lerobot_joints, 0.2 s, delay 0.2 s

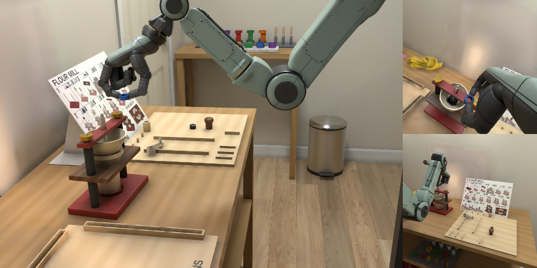R joints -46 29 105 10 -96 14, 469 499 251, -19 20 -96, 76 66 -1, 9, tips 23 36 128, 24 75 130, 8 54 76, -13 52 68. Torso joints 741. Base. Camera -524 1048 582, 73 -58 -36, -63 -77 -3
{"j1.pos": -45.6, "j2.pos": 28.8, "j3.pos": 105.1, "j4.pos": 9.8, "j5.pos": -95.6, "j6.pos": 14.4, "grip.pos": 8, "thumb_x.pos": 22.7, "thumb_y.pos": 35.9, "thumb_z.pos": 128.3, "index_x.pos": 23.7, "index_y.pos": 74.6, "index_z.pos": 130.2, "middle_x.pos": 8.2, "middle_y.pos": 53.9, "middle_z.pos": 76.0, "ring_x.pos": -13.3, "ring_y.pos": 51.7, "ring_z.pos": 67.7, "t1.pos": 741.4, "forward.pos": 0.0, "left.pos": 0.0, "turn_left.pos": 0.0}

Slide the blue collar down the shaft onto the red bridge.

{"j1.pos": -50.0, "j2.pos": 34.3, "j3.pos": 95.4, "j4.pos": 7.4, "j5.pos": -90.6, "j6.pos": 16.6, "grip.pos": 0, "thumb_x.pos": 22.7, "thumb_y.pos": 43.9, "thumb_z.pos": 125.3, "index_x.pos": 25.7, "index_y.pos": 64.6, "index_z.pos": 126.2, "middle_x.pos": 8.2, "middle_y.pos": 54.0, "middle_z.pos": 76.0, "ring_x.pos": -13.3, "ring_y.pos": 51.8, "ring_z.pos": 67.7, "t1.pos": 741.4, "forward.pos": 0.0, "left.pos": 0.0, "turn_left.pos": 0.0}
